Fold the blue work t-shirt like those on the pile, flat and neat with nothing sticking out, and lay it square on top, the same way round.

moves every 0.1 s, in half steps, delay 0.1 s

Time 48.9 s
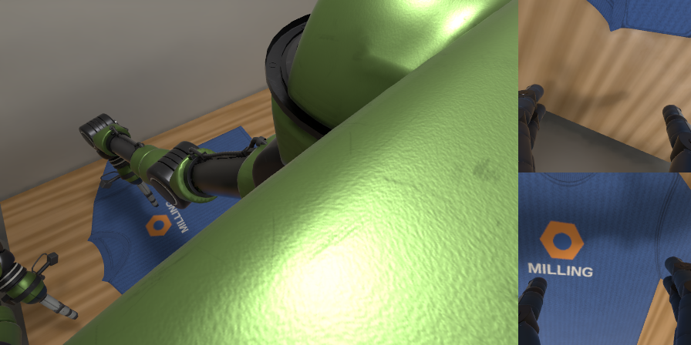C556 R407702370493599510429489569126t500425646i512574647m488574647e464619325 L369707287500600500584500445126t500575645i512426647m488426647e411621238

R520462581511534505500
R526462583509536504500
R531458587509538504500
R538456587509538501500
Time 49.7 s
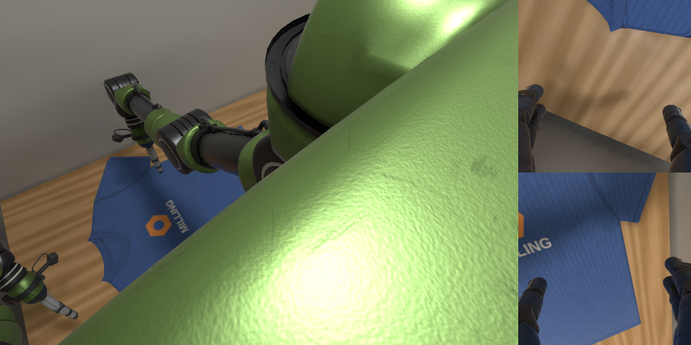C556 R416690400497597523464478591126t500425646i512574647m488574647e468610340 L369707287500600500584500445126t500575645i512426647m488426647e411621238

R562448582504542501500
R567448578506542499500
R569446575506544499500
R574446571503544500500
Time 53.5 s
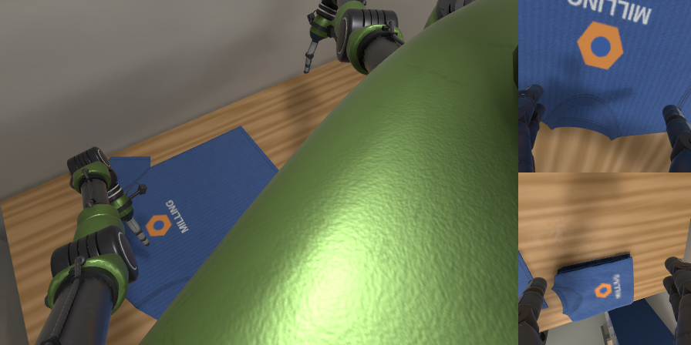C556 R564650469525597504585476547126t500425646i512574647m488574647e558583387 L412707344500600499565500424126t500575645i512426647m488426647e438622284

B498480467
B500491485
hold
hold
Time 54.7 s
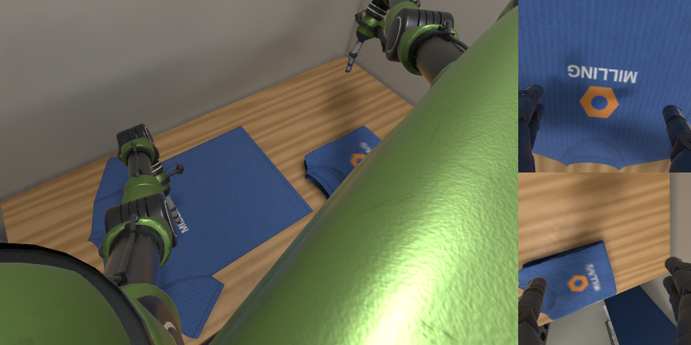C556 R593649468526597502589476538126t500425646i512574647m488574647e580583388 L429707359500600500557500418126t500575645i512426647m488426647e449621298

hold
hold
R494500488503502502500t500501500i500499500m500499500 L500496493500494500500t500499500i500501500m500501500
R486504482505506504500 L494496491502488501500t500498500
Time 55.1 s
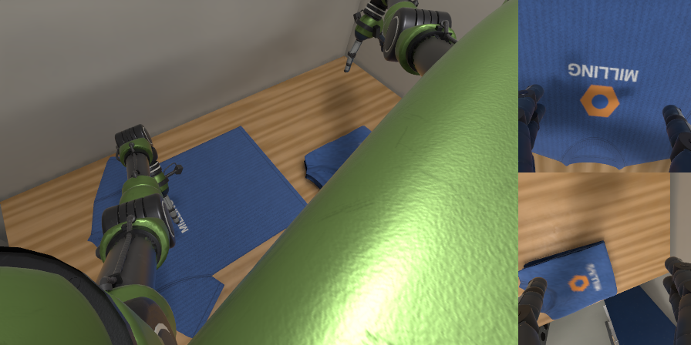C556 R592649468526597502589475539126t500425646i512574647m488574647e579583388 L429707359500600500557500418126t500575645i512426647m488426647e449621297

R476508475506508505500t500506502i500496501m500496501 L489498487502482501500t500494503i500505502m500505502
R473508473505510506500t500502500i500498500m500498500 L488498486502480501500t500498500i500502500m500502500
R473508473507510507500t500507503i500494502m500494502 L487498483502478501500t500493502i500506502m500506502
R474510471507510507500t500500499i500499499m500499499 L489496485503476500500t500500498i500501499m500501499
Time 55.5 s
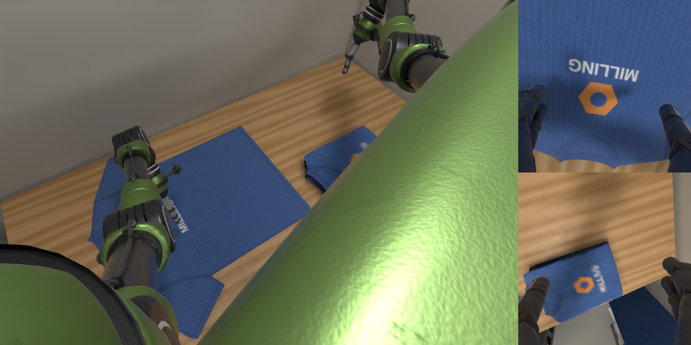C556 R589650465524597504591476534125t500429647i512571647m488571647e578595383 L427707358499600500563501423125t500571647i512429648m488429648e449623295

R474512471507510507500t500506501i500495501m500495501 L490498483503476500500t500496501i500503501m500503501
R472514470507510507500t500498498i500500499m500500499 L489496485503474500500t500487503i500510502m500510502
R472514470507512507500t500502501i500497501m500497501 L489498482502474501500t500498500i500501500m500501500
R471514469507512507500t500511502i500491502m500491502 L486498482502472501500t500492501i500506501m500506501
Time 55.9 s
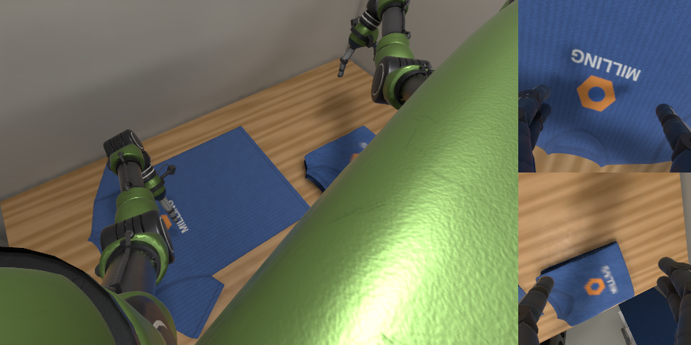C556 R585653461520598506594479528117t500433647i512567648m488567648e577605377 L426707356499600502574502432114t500565648i512434648m488434648e448626291

R469514468506514509500t500502500i500499500m500499500 L487498481502472501500t500506498i500496499m500496499
R469516468506514509500t500510501i500493501m500493501 L487498481503470500500t500494501i500505501m500505501
R468518466506514509500t500494498i500505498m500505498 L488498479503470500500t500505498i500497498m500497498
R469518465506514509500t500506500i500496500m500496500 L486498478503468500500t500498500i500501500m500501500
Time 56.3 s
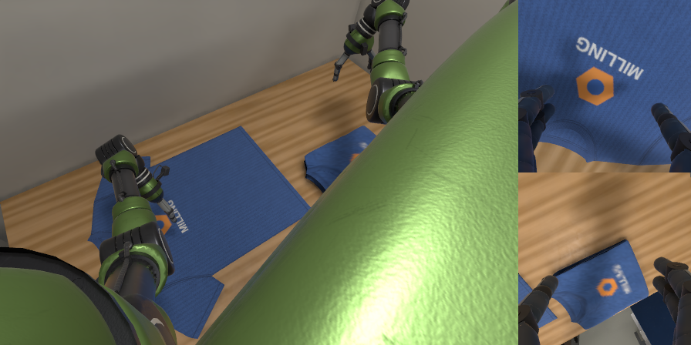C556 R580655457516598508596483520107t500438648i512562649m488562649e576614371 L423707353498600502584503445109t500563648i512436649m488436649e448629286

R469518465506514509500t500496497i500502498m500502498 L486498478502468501500t500487501i500509501m500509501
R469518465506514509500t500504500i500497500m500497500 L485498477502466501500t500500498i500501498m500501498
R467520464506514509500t500497499i500501499m500501499 L485496477503466500500i500499498m500499498
R467520464506514509500t500506501i500496501m500496501 L486498475503464500500t500501499i500499499m500499499
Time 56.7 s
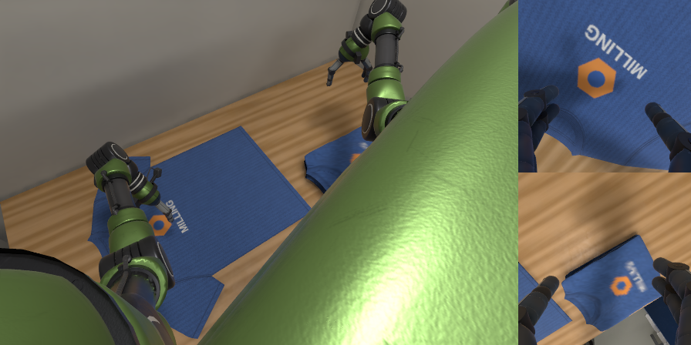C556 R575659452511599511599487512106t500439646i512561648m488561648e574622364 L421707350498600503592503462096t500555648i512442649m488442649e448633281

R467522461506514509500t500499499i500499499m500499499 L486498475503464500500t500485501i500510501m500510501
R467522461504516508500t500505500i500496500m500496500 L487498473501464498500t500498500i500502500m500502500
R467522461504516508500t500515501i500488501m500488501 L486498475501462498500t500490500i500509501m500509501
R467522461504516508500t500500499i500501499m500501499 L486498472503462500500t500506499i500498499m500498499
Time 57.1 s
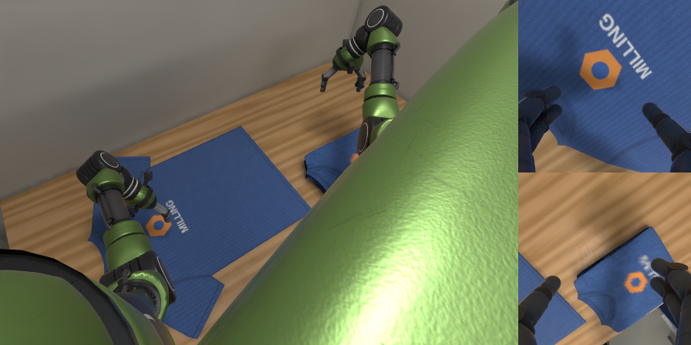C556 R569663446507599513600492503101t500441646i512559647m488559647e572629356 L419707346497600504598503482089t500551647i512445648m488445648e449636275

R467524461502514507500t500505500i500495500m500495500 L486498472503462500500t500501499i500499499m500499499
R468524459501514508500t500495499i500502499m500502499 L486498472503462500500t500505499i500498499m500498499
R468524459501516508500t500503500i500498500m500498500 L486498472501460498500t500497500i500501500m500501500
R468526459501516508500t500498499i500499499m500499499 L486500472501460498500t500500499i500502499m500502499
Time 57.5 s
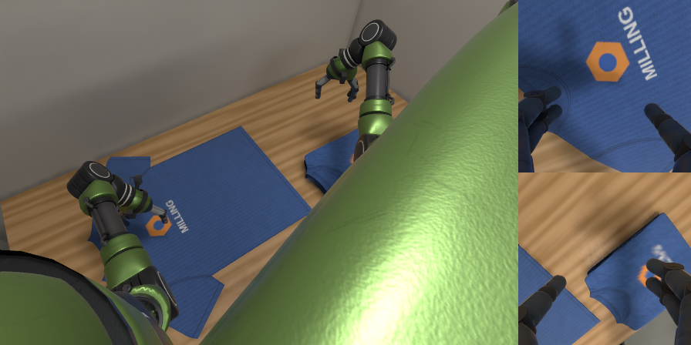C556 R564667440504599514600496494089t500447647i512554647m488554647e570634348 L416706342497600504600503504093t500554646i512444647m488444647e451639269

R466526458501516506500t500506500i500495500m500495500 L484500471501458498500t500494500i500504500m500504500
R466526458499516504500t500500499i500499499m500499499 L485500469503460500500t500484499i500512500m500512500
R466526458499516504500t500505500i500496500m500496500 L485498469503458500500t500498500i500502500m500502500
R468528459498516506500t500512499i500490500m500490500 L485498469503458500500t500492500i500509500m500509500
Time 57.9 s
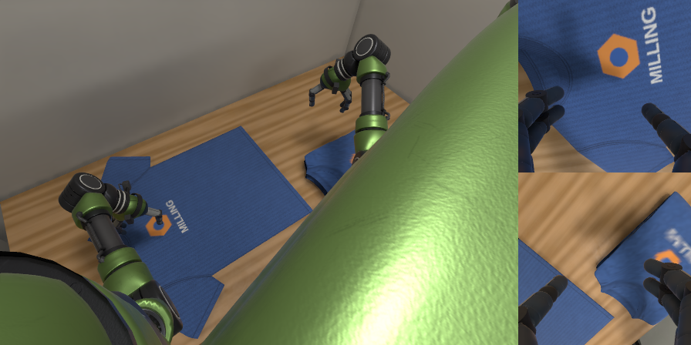C556 R558672434502599514599500485084t500450646i512551647m488551647e568639340 L414706338497600504596502527081t500548646i512450647m488450647e453641263

R469528458498516506500t500502500i500497500m500497500 L485498469502458497500t500507500i500498500m500498500
R471528459499514504500t500507499i500493500m500493500 L486500468501458498500t500503500i500500499m500500499
R469528458499514504500t500495500i500502500m500502500 L488500466501458498500i500498500m500498500
R472530457498514503500t500498500i500501500m500501500 L488500466501458498500t500500499
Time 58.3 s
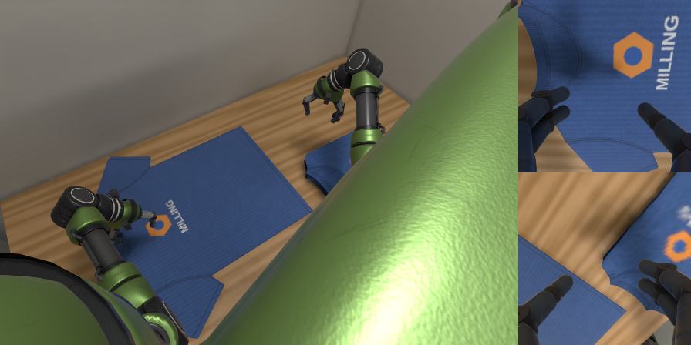C556 R553676427500599513597503476072t500456646i512545647m488545647e566642331 L412706333497600504587500550077t500547646i512453647m488453647e455644257

R472530457498516503500 L488498466501458498500t500494499i500504500m500504500
R472530457498516503500t500501500i500499500m500499500 L488498466501458498500t500497500i500503500m500503500
R473530456498514503500t500506500i500496500m500496500 L489498465501458498500t500493500i500506500m500506500
R475530457498514503500t500503500i500497500m500497500 L489500465501458498500t500485498i500512499m500512499
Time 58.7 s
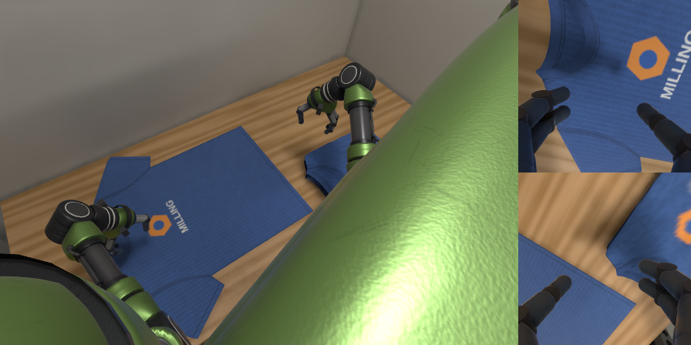C556 R548682420499599511594504467075t500454646i512546647m488545647e565645323 L409706328497600504572499569073t500544645i512455647m488455647e459645252

R475530457498514503500t500506500i500495500m500495500 L490500463500458497500t500497500i500502500m500502500
R476530458498514503500t500514498i500488499m500488499 L491500464500458497500t500502500i500501500m500501500
R477530456496512502500t500503500i500498500m500498500 L491498464498458499500t500506501
R477530456496512502500t500498500i500499500m500499500 L491500464500460500500t500501500i500501500m500501500
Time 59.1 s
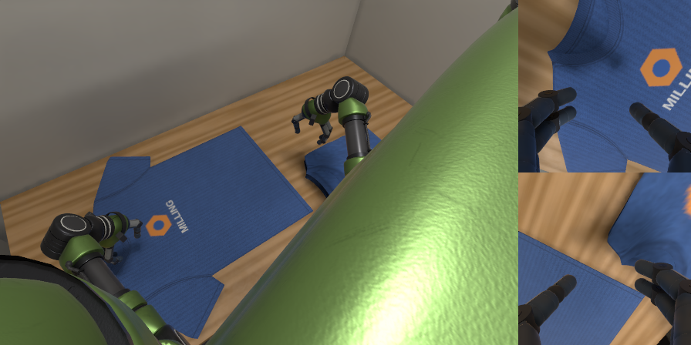C556 R544687413499599510591505459060t500462645i512539647m488539647e564647315 L407706322498600503553498585061t500538645i512460647m488460647e463647247

R479530458496512502500 L491498464500460500500
R479530460496512502500t500499500i500499500m500499500 L491500464501460498500t500498500i500503500m500503500
R479528460497512500500 L491498464500460497500t500494500i500505500m500505500
R481530459497512500500i500499500m500499500 L493500465498462499500t500497500i500503500m500503500
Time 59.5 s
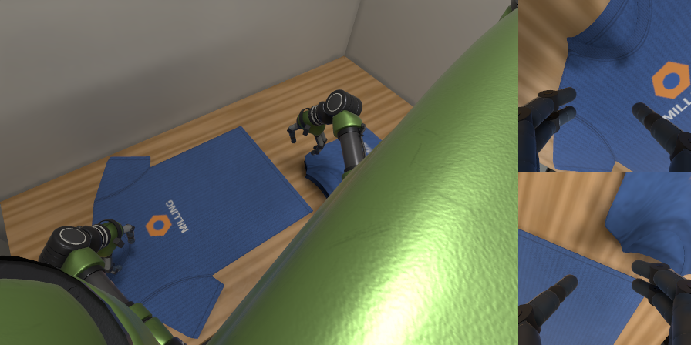C556 R540692407498600508588505453060t500461645i512538647m488538647e564647308 L406706316498600503532498595061t500539645i512461647m488461647e468648242

R482528460497512500500t500506499i500495499m500495499 L493498465498464499500t500494499i500505499m500505499
R484528461496512499500t500503500i500497500m500497500 L493500465498464499500t500488498i500510499m500510499
R483526463496510499500t500509499i500493499m500493499 L494498468498464499500t500498500i500502500m500502500
R484526464496510499500t500501500i500498500m500498500 L495500466498464499500
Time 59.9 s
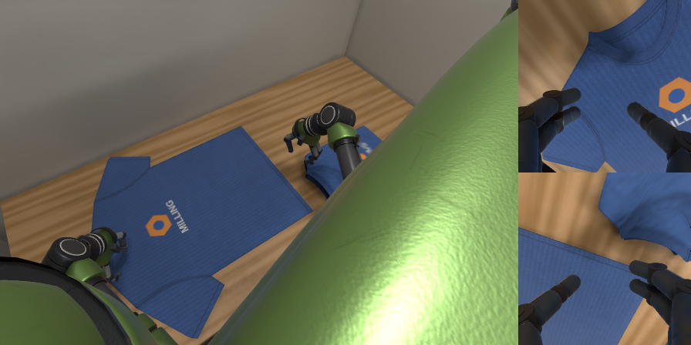C556 R537697400498600506585504447052t500465645i512534646m488534646e564648302 L405706311499600502510498599047t500532644i512468646m488468646e471648239

R485526467497508500500t500505500i500496500m500496500 L495498469500466500500i500497501m500497501
R486526465496508499500t500499501i500500501m500500501 L495500469500468500500t500501501i500500501m500500501
R486524468496508499500 L494500471498470499500i500501500m500501500
R488522469496508499500t500500501i500500501m500500501 L494500471498470499500t500500501i500501500m500501500
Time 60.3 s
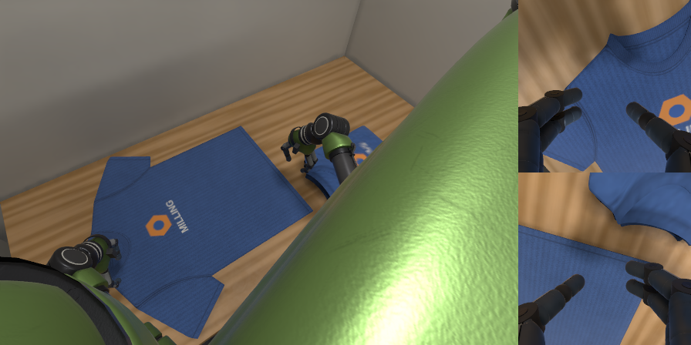C556 R534702394499600503582503443045t500469645i512531646m488531646e565648297 L404706306500600501490499600049t500533645i512467647m488467647e475648236

R488522472496508499500t500500499i500499500m500499500 L496498472498472499500t500495499i500504499m500504499
R490520473496508499500t500500499 L496498475497474500500t500499500i500501500m500501500
R493514480t500499500 L497498483499482502500i500501500m500501500
Rt500500501
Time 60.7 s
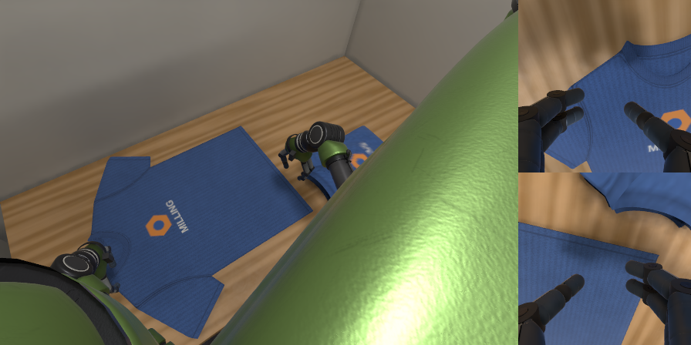C556 R532705390500600501579500439045t500469645i512531647m488531647e566648295 L403706301500600500474500597043t500530645i512470646m488470646e478648234

hold
L501500498500500500500
hold
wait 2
L502498497
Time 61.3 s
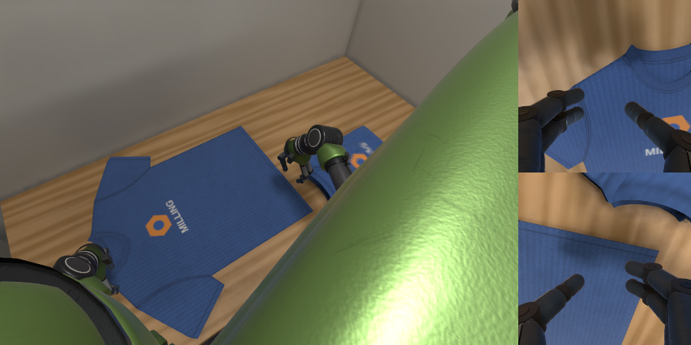C556 R531707388500600500578500438045t500469646i512531647m488531647e566648294 L402707300500600500470500595045t500531646i512470647m488470647e478648234

R502498497
hold
L502498497
R501498498
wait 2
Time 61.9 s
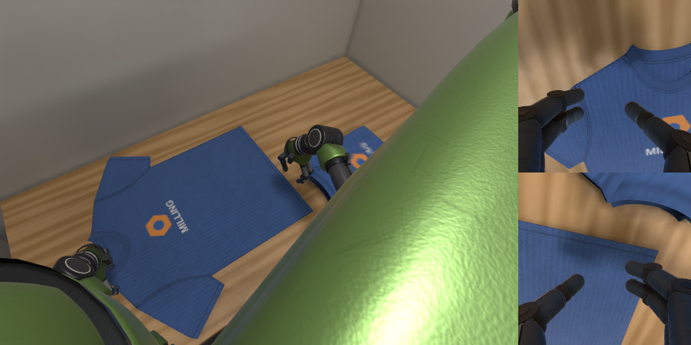C556 R531706388500600500578500438045t500469646i512531647m488531647e566648293 L403706300500600500470500595045t500531646i512470647m488470647e479648233

hold
R501508498e500510500 L501508498e499510502
R501526498e500526500 L501526498e499526502
R501546498e500542500 L501546498e499542502
R501558498e500552500 L501558498e499552502
R500562500e500554500 L500562500e499554502
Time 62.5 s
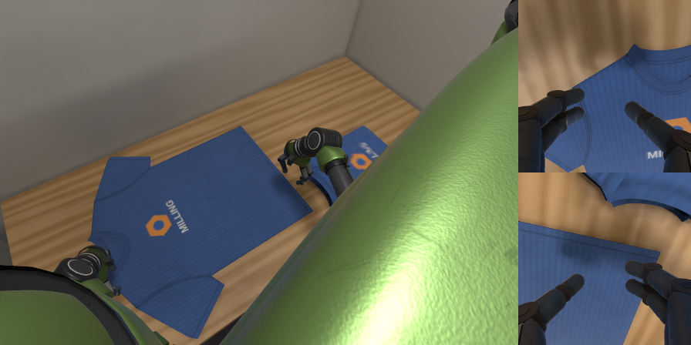C556 R531710388500600500578500438045t500469646i512531647m488531647e566651293 L403710300500600500470500595045t500531646i512470647m488470647e479651233

R500558500e500554500 L500558500e499554502
R501544498e500554500 L501544498e499554502
R501526498e501540498 L501526498e500540500
hold
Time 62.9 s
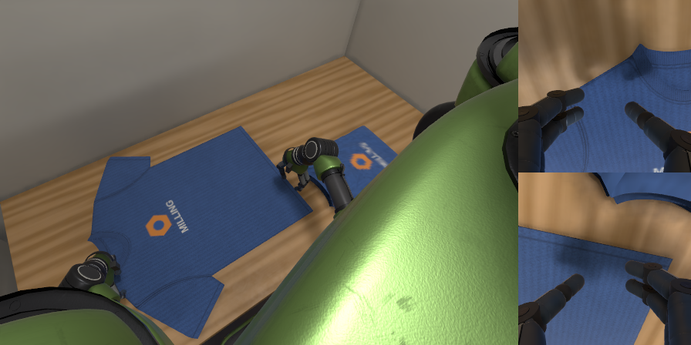C556 R531720388500600500578500438045t500469646i512531647m488531647e566660294 L403720300500600500470500595045t500531646i512470647m488470647e479660233

hold
hold
R501506498500502500500 L501506498500498500500
R501512498 L502512501
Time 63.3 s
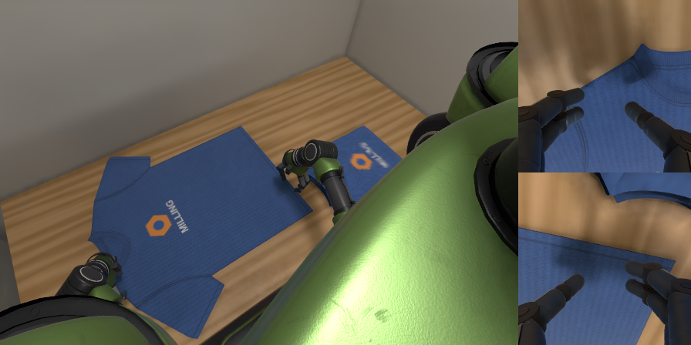C556 R531721388500600500578500438045t500469646i512531647m488531647e566663293 L403721300500600500470500595045t500531646i512470647m488470647e479663233

R501520498500504500500 L503520502500496500500
R501524498500506500500 L505524504500494500500
R501528498502508501500 L505528504500492500500
R501530498502508501500 L505530504500492500500
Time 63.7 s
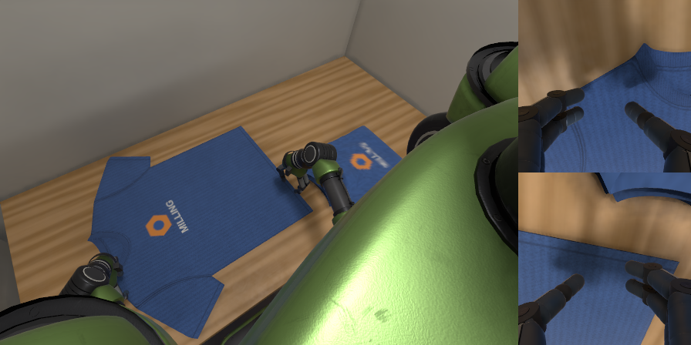C556 R531724388500600500577500436045t500469646i512531647m488531647e566663293 L403724300500600500468500595045t500531646i512470647m488470647e479663233

R500530497500506500500 L504530505500492500500
R500528497500506500500 L504528505500494500500
R500524497500506500500 L502526504500494500500
R501520498 L503522502500496500500
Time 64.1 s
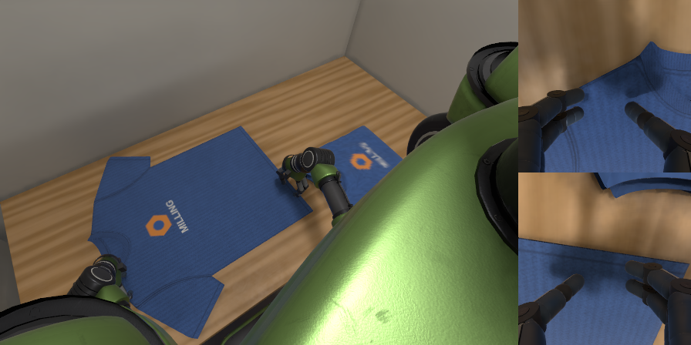C556 R531729388500600500574500433045t500469646i512531647m488531647e566663293 L403729301500600500464500593045t500531646i512470647m488470647e478663233

R501514498
L503506500
hold
hold
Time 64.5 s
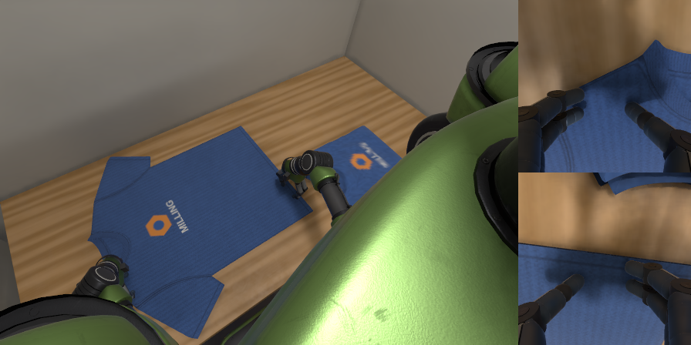C556 R531732388500600500573500432045t500469646i512531647m488531647e566663294 L404732302500600500462500593045t500531646i512470647m488470647e478663234

R501498498500502500500
hold
hold
hold
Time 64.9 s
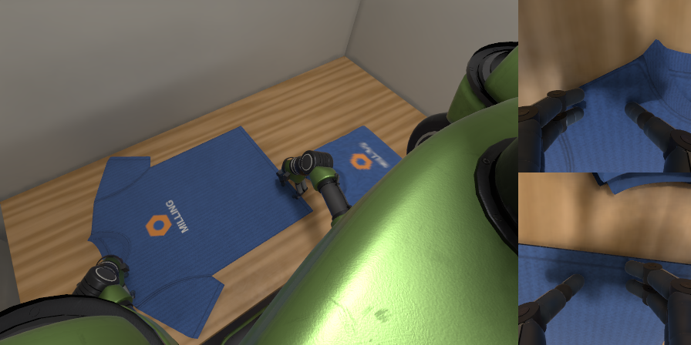C556 R531732388500600500572500431045t500469646i512531647m488531647e566663294 L404732302500600500462500593045t500531646i512470647m488470647e478663234

R501500498 L501500498
R501502498 L501502498
L501506498
R501502498 L501506498
L500508500
R501502498 L500508500
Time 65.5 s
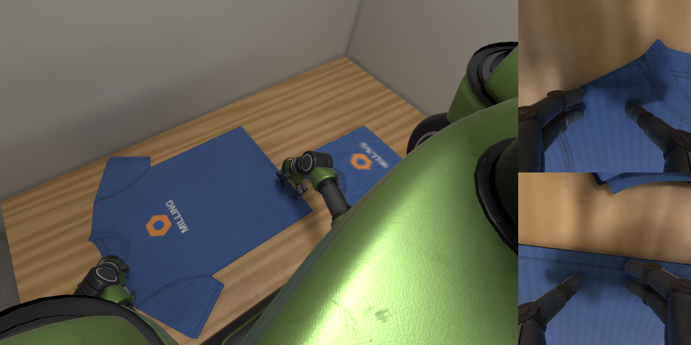C556 R531732388500600500572500431045t500469646i512531647m488531647e566663294 L404733302500600500462500593045t500531646i512470647m488470647e478663234

L501508498
R501502498 L501508498
R500502500 L501508498
hold
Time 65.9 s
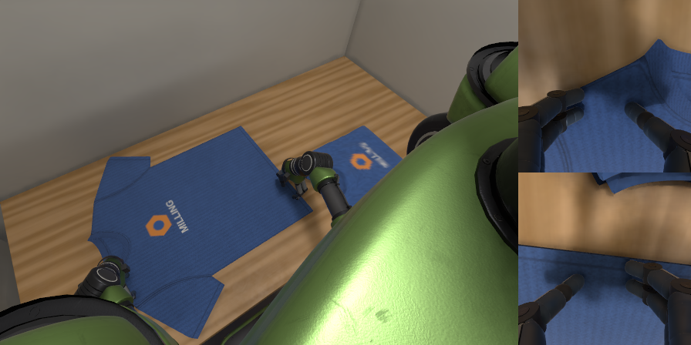C556 R531733388500600500572500431045t500469646i512531647m488531647e566663294 L404734302500600500462500593044t500531645i512470647m488469647e478663234

R500502500 Lt500501500
L502506497
R500502497 L501504496t500502500
R500502497
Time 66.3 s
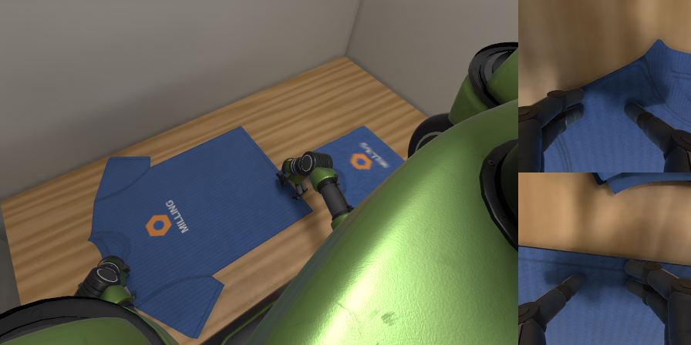C556 R531733388500600500572500431045t500469646i512531647m488531647e566663294 L404734302500600500462500593044t500531645i512470647m488469646e477663234

hold
L501504498
Lt500501501
hold
Rt500500499
Lt500502501
hold
R500502500
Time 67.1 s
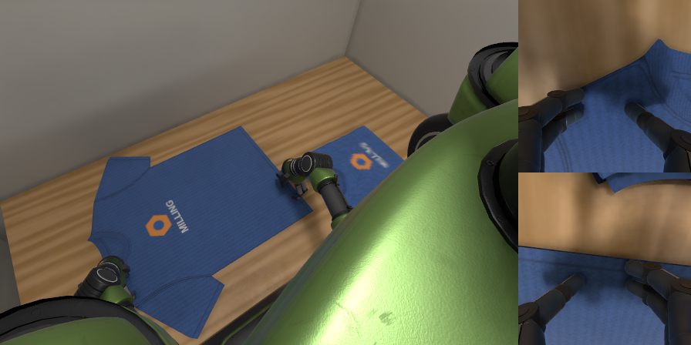C556 R531734388500600500572500431045t500469645i512531647m488531647e566663294 L404734302500600500462500593044t500531646i512470647m488469646e477663234

L501506498498500499500
R500504500500500497500 L501508498
L501508498497500498500
Lt500503501
R500504500498500499500t500500501 L501506498496500499500
Lt500503500
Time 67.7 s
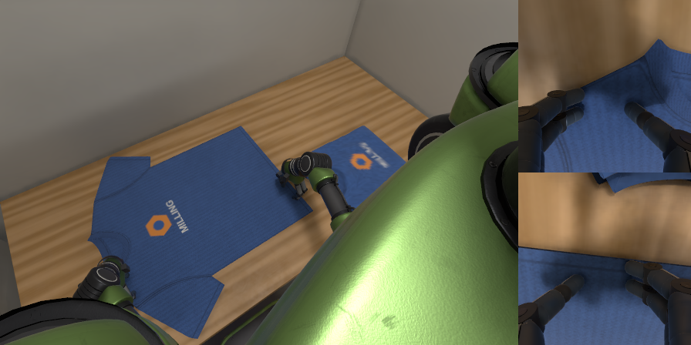C556 R531734388501600499572499431045t500468645i512531647m488531647e566663294 L403734302500600500462500592044t500531646i512470647m488469646e477663234

Lm500501501
R501504498 Lt500503500
R501506498t500499500
L501508498t500503501
R501504498
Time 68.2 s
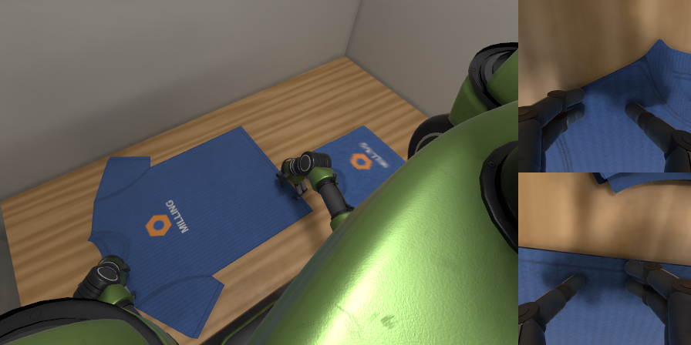C556 R531734388501600499572499431045t500469645i512531647m488531647e566663295 L404734302500600499462501592045t500532645i512470647m488470647e477663234

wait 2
Lt500502501m500501500
Rt500508499i500494499m500494499 Lt500494499i500505499m500506498
R501506498t500515496i500488497m500488497 L501506498t500487497i500510498m500512497
Rt500520494i500484496m500484496 Lt500483495i500513497m500514496
L501506496t500484495i500513497m500513497
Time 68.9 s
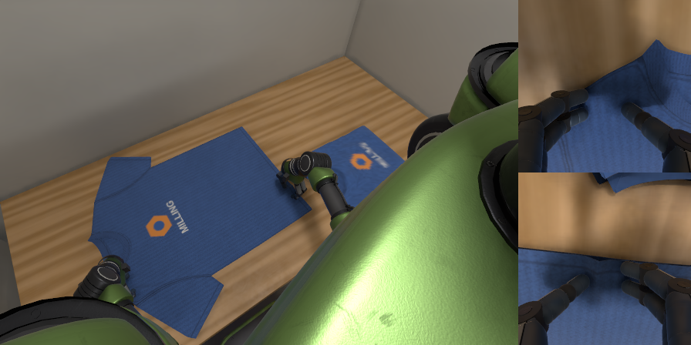C556 R531734388501600499572498431028t500478643i512523645m488523645e566663295 L403734302500600499462501592030t500524644i512476645m488477645e477663234

Rt500506499i500495500m500494500 L501504496t500492498i500507499m500507499
Rt500499503i500499502m500499502 Lt500499502i500502501m500503501
R501502498t500496503i500501502m500501502 L501504498t500503503m500500502
Rt500496503 L501506498t500503503i500498502m500499502
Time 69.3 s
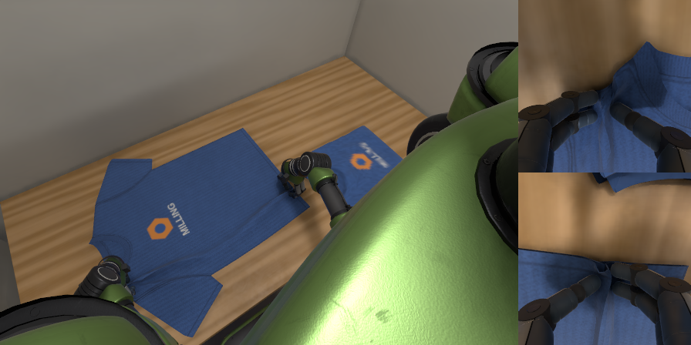C556 R531734388501600499572498431012t500486642i512515644m488515644e566663295 L404735302501600498462502592012t500514642i512485644m488486644e477663234

Ri500502502 Lt500503502
R500506497t500497502m500502502 Lt500504502
Lt500504502
Rt500497501 Li500498501m500498501
R501506498t500495502i500504501m500504501 Lt500506502i500496501m500496501
Rt500491502i500507501m500507501 L501506498t500509503i500493502m500492502
Rt500489502i500510501m500509501 Lt500511503i500492502m500490502
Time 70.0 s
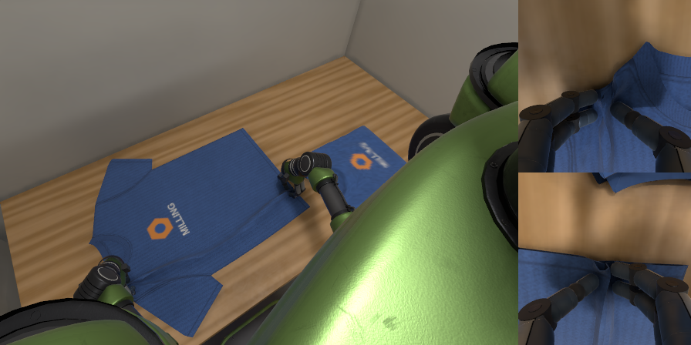C556 R531734388501600499572499431014t500485644i512515645m488515645e566663295 L404734302500600498462502592013t500515643i512484645m488485645e477663234

R500504497m500509501 Lt500511502i500492501m500491502
Rt500490501i500508501m500508501 Lt500510502i500493500m500492501
Rt500491501i500506501m500506501 Lt500510502i500494500m500493501
Rt500493501i500505501m500505501 Lt500509502
